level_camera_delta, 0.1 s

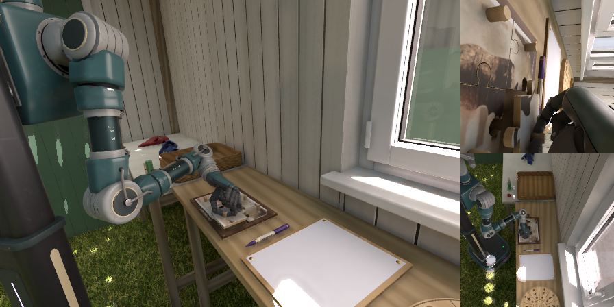R -49 384 594, -15 72 -68, 97 -3 -24, 1, tips 17 34 107, 20 55 109, 6 45 63, -10 43 56, -22 42 51. Base. Camera 422, -3 30 95, 100 9 0

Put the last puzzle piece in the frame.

R501504501501500499499t501504498i500496497m500500500r500500500l500500500 B500500500
